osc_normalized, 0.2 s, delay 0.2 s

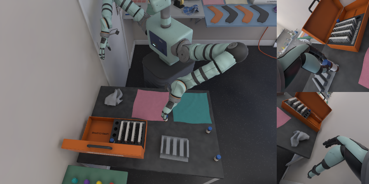R 430 -178 274, 0 0 -100, 86 50 0, 81, tips 13 -10 103, 18 89 104, 3 90 105. L 382 418 175, 4 2 -100, -94 -33 -4, 15, tips 13 -26 104, 17 -54 105, 3 -52 105. Base. Camera 709 720 1010, -29 -52 -80, -82 57 -8

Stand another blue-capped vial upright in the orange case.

[-0.001, 0.003, 0.001, 0.000, 0.000, 0.000, -1.00, 0.000, 0.000, 0.000, 0.000, 0.000, 0.000, 0.000, 0.000, 0.000, 0.233, -0.104, -0.001, 0.005, -0.004, -0.083, 0.99, 0.000, 0.000, 0.000, 0.000, 0.000, 0.000, 0.000, 0.000, 0.000, 0.000, 0.000, 0.000]
